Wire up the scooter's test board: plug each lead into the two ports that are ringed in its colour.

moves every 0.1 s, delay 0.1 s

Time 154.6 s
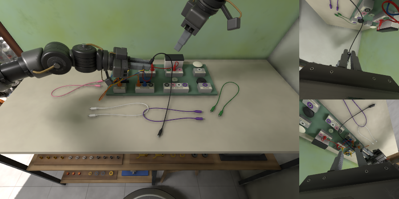C551 R523563361467592519449500414037e596499308 L501580361597516515486493599011e380568315

R473509508 L505487520500498474500
R483506506 L509492512500499485500
L509495505500499493500
R498501501
hold
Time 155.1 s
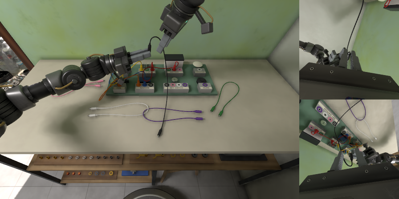C551 R511567365466592519452500412037e585502313 L502574370596480519481500598011e386586313

hold
hold
hold
hold
hold
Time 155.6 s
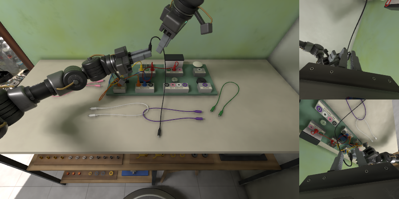C551 R511567365466592519452500412037e585502314 L502574370596479519480500598011e387586313

hold
hold
hold
hold
hold
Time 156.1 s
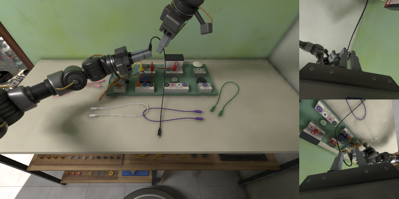C551 R511567365466592519452500412037e586502314 L502574370596479519480500598011e387586314

R498500505500492499492e493498500
R496501510499482499500e485498502
R492502513499469499500
R489503513500459499500
R485504509500457501500
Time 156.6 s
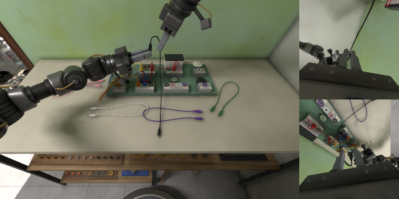C551 R510567368464593511470500405029e581501315 L502574370596479519480500598011e387586314

R483505506501461502500
R483506501501476502500
R486506499501489501496
R492504498
hold
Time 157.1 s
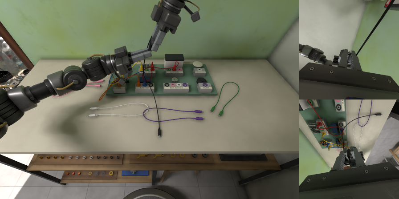C551 R503570370462592493520500402029e567504317 L502574370596479519480500598011e387586313

hold
R500500499500500500475
hold
hold
hold
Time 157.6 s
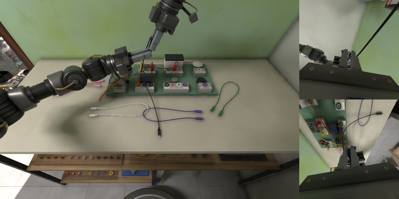C551 R502570370461592493520501402011e566504318 L502574370596479519481500598011e387586314

hold
hold
hold
hold
L500500501500500500513
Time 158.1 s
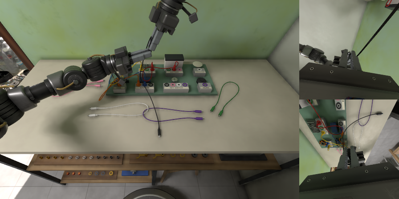C551 R502570370461592493520501402011e566504318 L502574370596479519481500598011e387586314

hold
hold
hold
L500500500499500500503
R502501501 L494501498e494496498
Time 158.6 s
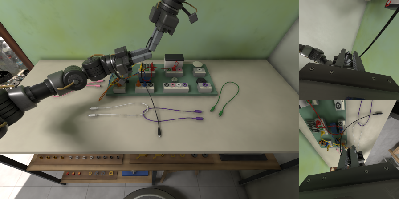C551 R502570370461592493520501402011e566504318 L502574370596479519481500598024e387586314

R506503502 L485503497500500500500
R509511505 L471507492502499503500
R509521508500499499500 L461512486505499507500
R505531510500498498500 L467516478512499518500
R501536510500498497500 L483519472519499530500
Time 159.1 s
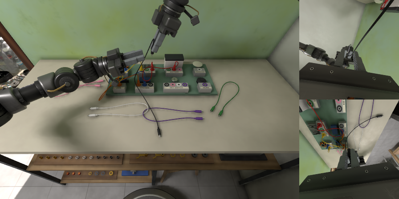C551 R505574372462592493520501402011e567506319 L493576368597482519480497598027e379584309

R498538509501498498500 L501521468525501539500
R499539508501498498500 L511523465526504542500e496443510
R498539507 L515524464526509542500
R496538508501498498500 L515523465524512542500
R495539507 L515524465523515541500
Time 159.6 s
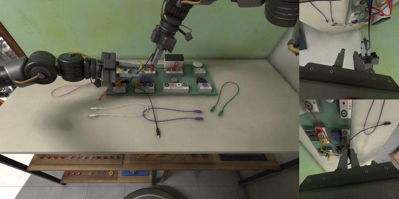C551 R504592376465593492524500403011e563516324 L492586353594529518497454589027e371563309

R495538506 L516524466520518540500
R497536504 L518525465518521539500e559442533
R498533503500499500500 L519525465516524538500e573440531
R499525502 L519525466513525537500e583444526
R499517501 L519526466510527537500
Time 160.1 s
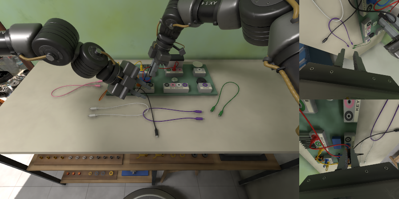C551 R502609378467594491525500403011e559527328 L499598337565575512554443562027e393537322

R500509500 L518527467507528536500
L519527467504530535500
L518527470501528531500
L516526474499525527500
L511524481498518519500
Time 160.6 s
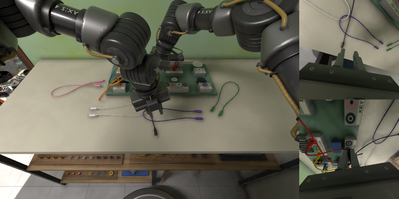C551 R502613379467594491526500403011e558531329 L507610322518598503596482521027e438521328

L507520487498511511500
L503513494
L501506498
hold
hold
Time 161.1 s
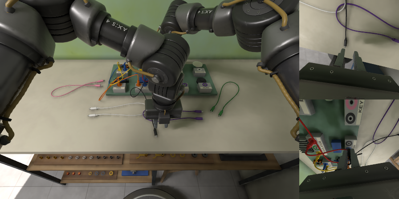C551 R502613379467594491526500403011e558530329 L511618317500600500600500504027e456523326

hold
hold
R499505499 L495506498500497500500
R499510498e501503501 L491514497500494500500
R500513497e501503501 L490526496500491500500
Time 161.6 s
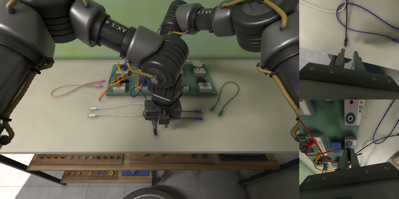C551 R502614379467594491526500403011e558531329 L510619316500600500600500506027e455523326

R500511499 L492533497500491500500
R501509500 L495534497500494500500
R501508500 L497530499
R501509500 L499522499e504514502
R502512500 L499514500500500500473
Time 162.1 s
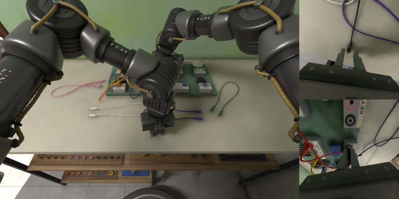C551 R502619378466594491526500403011e559533329 L507633316500600500599500516027e455534329

R503517500 L500507500
R504522501
R502522500
R499518500
R496514499
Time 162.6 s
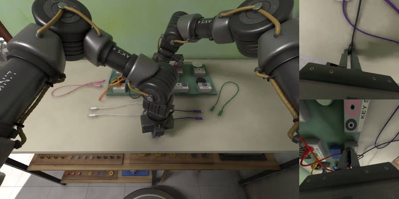C550 R503621379465593492526501403012e560535331 L507636316500600500599500516011e456536330

R494513498
R495509498
R495505498
R495504498499500499500
hold
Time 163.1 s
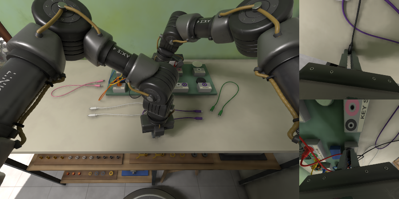C550 R503621379467594492525501403011e559534330 L507635315500600500599500516011e456536330

hold
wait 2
R495501499
R495497499
R495492499
R499489500
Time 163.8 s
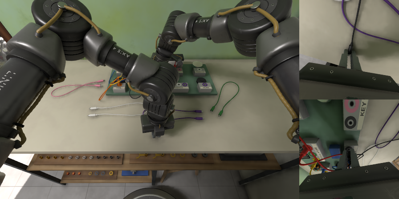C551 R502620378467594491525500403011e558534330 L507635315500600500599500515011e456536329

R501489500
R501492500
R500494500
R500496500
R500497500
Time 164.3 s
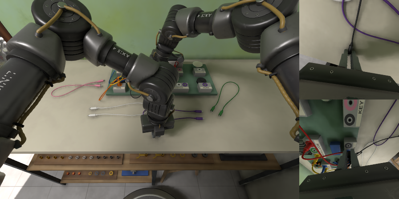C550 R502616378467594491525500403011e559531329 L507635315500600500599500516011e456536329

hold
hold
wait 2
R501500501502500494500
R501499501503500489500
R501499501505500483500
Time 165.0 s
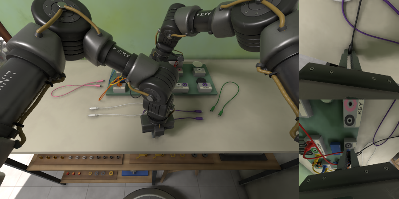C551 R503616378471595492525500403011e558531329 L507635315500600500599500516011e456536329

R501498501505500481500
R501499501505500481500e455501491
R501498501505500483500
R501500500503500489500
hold
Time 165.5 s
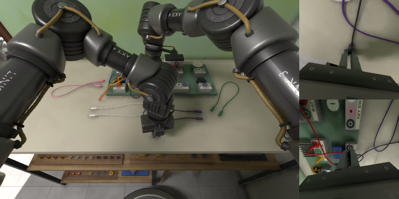C551 R503615378498600500525500403011e540529325 L507636315500600500599500516011e456536329

hold
hold
hold
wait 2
R500506500
R499511500e500512503
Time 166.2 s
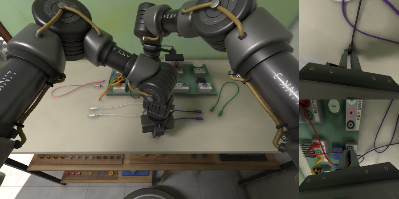C550 R503615379500600500525500403011e537529324 L507636315500600500599500515011e456536330

R499514500e500516504
R500511500
R500509500
R500508500
R500508500e500510502
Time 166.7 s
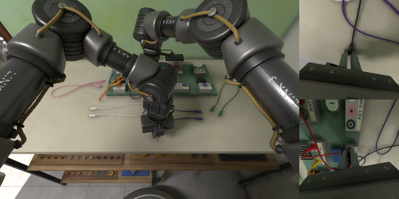C551 R503620379500600500525500403011e537534326 L507636315500600500599500515011e456536329

R501509500
R501513500
R501517501
R501516501
R500514501
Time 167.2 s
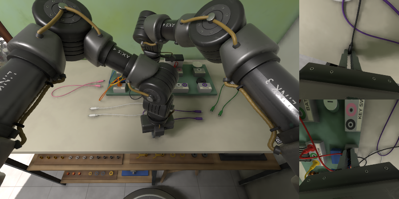C550 R503623379500600500525501403011e537537327 L507636316500600500599500516011e456536330

R499511500
R498510500
R499508500
R499505500
hold
hold
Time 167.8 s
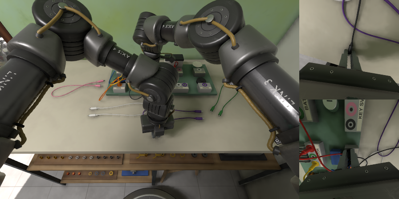C550 R503623379500600500525500403011e537537327 L507636315500600500599500515011e456536330

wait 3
R500502500500500500510 L500493502
R500501500500500500507 L500482502501500499500
R500500500 L501465505502502497500
R499498500 L503453508505506493500
R499491500 L505453516513514486500
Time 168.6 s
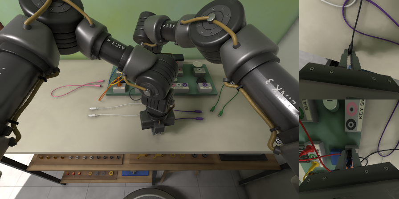C551 R503623378500600500525500403018e537537326 L507630316501600501599498515011e454531329

R500481500 L508460522521522478500
R501464499 L509469526527526474500
R504451496500501500519 L510474528531527473500
R517449486499504504500 L511479528535525475500
R531458476500508507500 L512482527536523477500e441552507
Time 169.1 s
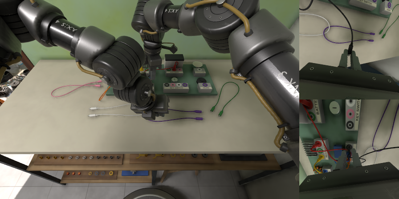C551 R504609378500600501525501403018e538529325 L511611327542586529590466472011e434524329

R537471472500509510500 L512487525533518481500e443564504
R533481474500508509500 L511491522529513486500
R528486476499508508500 L508493518526510488500
R525488476499508508500 L507493517525509488500
R525490477499508508500 L507494517524507489500
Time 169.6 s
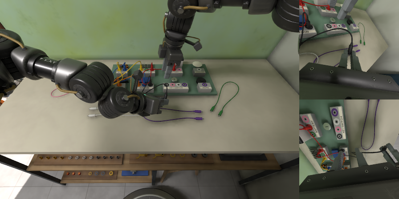C551 R518597366487599502511503401037e571517324 L516605337571552548568468434011e409551330

R525492477499508508500 L509495517524506490500
R526493478498507508500e550501487 L510495517525505490500
R528494474498509509500 L512495519528505489500
R529494471497510510500 L514495522531503488500
R521498474498509509500 L514496519526502490500
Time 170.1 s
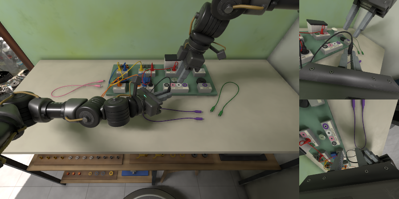C551 R531594355474596503497503400037e597518319 L521603345582519555557488419011e398592317

R512501482498506507500 L513497515517500493500
R502503491 L509498508508500496500
hold
hold
hold
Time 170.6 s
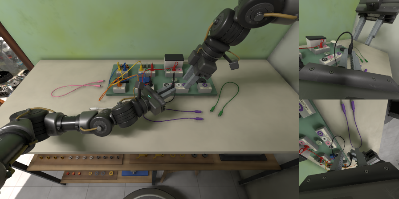C551 R534594348466594504490500401037e611522313 L525602350583500557557500417011e403605311

hold
L501500500
hold
hold
R496501504500492500492
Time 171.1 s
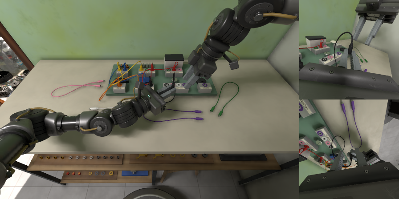C551 R534594348466594503490500400037e611522314 L525602350583500556556500417011e403605311

R492503507500482500500
R488505509499469501500
R485506508499459501500e466494514
R483506503499458503500e463493513
R482506498500462504500
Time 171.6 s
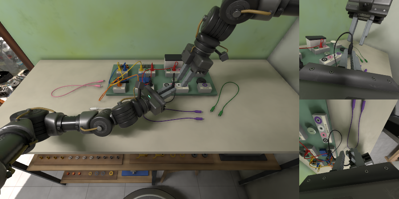C551 R530596351467594488531499405029e603522318 L525602350583500556556500417011e403605311

R484506494500476504500
R488506493500489502495
R494504495
hold
R499500500
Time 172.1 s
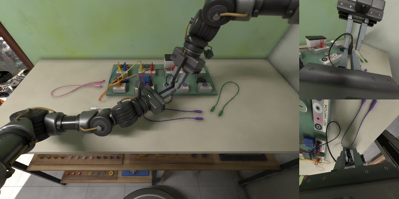C551 R524598349468592479556500417024e593521321 L525601350583500556556500417011e403605312

R499500500500500500476
hold
hold
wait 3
L500500501500500500514
hold
